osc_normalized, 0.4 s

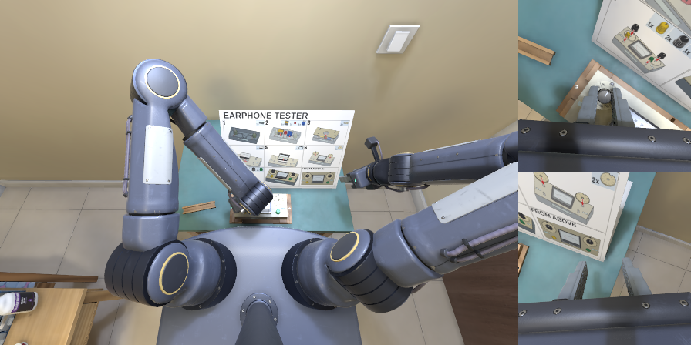R 359 -305 903, 38 18 -91, 41 -91 0, 47. L 301 54 845, 34 20 -92, 50 -86 -1, 18. Base. Head 0 63. Camera 36 -1 1563, 45 0 -89, 0 -100 0

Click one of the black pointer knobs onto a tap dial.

[0.000, 0.000, 0.000, 0.000, 0.000, 0.000, 0.15, 0.000, 0.000, 0.000, 0.000, 0.000, 0.000, 0.40, 0.000, 0.000, 0.000, 0.000, 0.000]
